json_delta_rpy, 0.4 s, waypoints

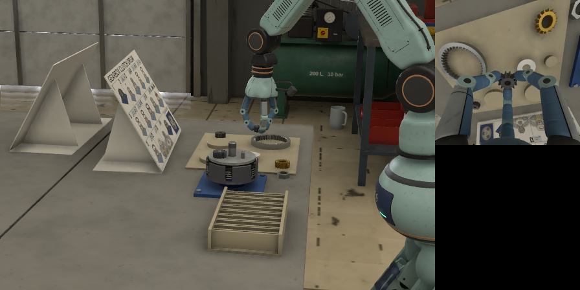R 355 -269 86, 1 -1 -100, 81 59 0, 28, tips 0 -22 146, 19 11 145, -19 11 146. Base. Camera 548 1740 644, -3 -96 -29, -100 3 1

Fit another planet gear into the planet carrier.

{"arm": {"position": {"x": 34.1, "y": 137.0, "z": 51.1}, "rotation": {"roll": -0.2, "pitch": 0.4, "yaw": 22.0}, "grip": 0.09, "thumb": {"thumb_x": 0.0, "thumb_y": 4.4, "thumb_z": -1.5}, "index": {"index_x": -4.8, "index_y": -2.4, "index_z": -2.1}, "middle": {"middle_x": 4.8, "middle_y": -3.5, "middle_z": -2.4}}, "base": {"forward": 0.0, "left": -0.1, "turn_left": 0.0}}
